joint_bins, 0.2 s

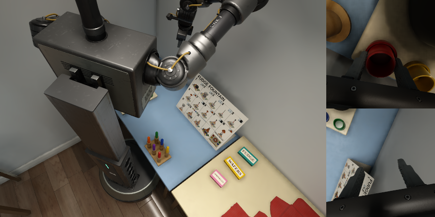R joints 123 29 -119 125 -57 -3 87, 505 -168 1227, 33 13 -94, 93 11 34, 68. L joints 67 10 -132 42 -41 14 -148, 575 256 792, -1 0 -100, -97 26 0, 53. Torso joints 922. Base. Camera -360 -376 1867, 52 17 -83, 37 -93 4

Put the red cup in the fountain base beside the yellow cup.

128 128 128 128 128 128 128 157 128 129 128 130 128 127 128 158 128 128 128 128
